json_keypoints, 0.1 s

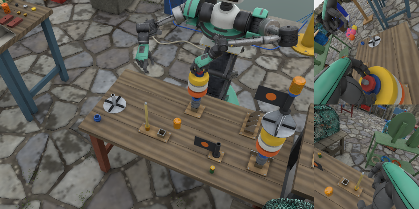R 610 -243 411, -3 33 -94, 100 9 0, 39, tips 15 10 115, 15 84 116, 6 43 74, -10 40 66, -22 40 59. L 460 -2 357, 0 1 -100, -46 89 1, 47, tips 15 -16 124, 24 -78 125, 7 -77 125, -10 -41 63, -22 -39 57. Base. Camera 1692 352 1523, -58 -30 -76, -44 90 -2
{"right": {"points": [614.0, -282.9, 524.4, 580.7, -245.6, 411.4, 639.1, -240.2, 411.2], "thumb": [14.9, 9.9, 114.9], "index": [14.6, 84.0, 115.6], "middle": [6.3, 43.4, 73.9], "ring": [-9.5, 40.0, 65.8], "little": [-21.7, 39.5, 59.3]}, "left": {"points": [460.2, -3.1, 476.8, 444.9, 28.0, 357.2, 475.3, -31.3, 356.4], "thumb": [14.8, -15.9, 124.4], "index": [24.0, -77.5, 125.5], "middle": [6.6, -77.4, 125.1], "ring": [-9.6, -40.8, 63.0], "little": [-21.6, -39.5, 57.4]}, "base": [0.0, 0.0, 0.000]}

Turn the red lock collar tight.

{"right": {"points": [614.2, -283.2, 523.9, 580.7, -246.0, 410.9, 639.5, -240.6, 410.7], "thumb": [14.7, 9.9, 114.9], "middle": [6.2, 43.4, 73.6], "ring": [-9.5, 40.1, 65.6], "little": [-21.5, 39.5, 58.6]}, "left": {"points": [459.5, -3.3, 477.3, 434.6, 19.6, 357.4, 484.9, -24.0, 357.1], "thumb": [15.0, -16.0, 124.4], "middle": [6.6, -77.5, 125.1], "ring": [-9.6, -40.8, 64.3], "little": [-21.6, -39.4, 59.0]}, "base": [-0.2, -0.1, 0.000]}
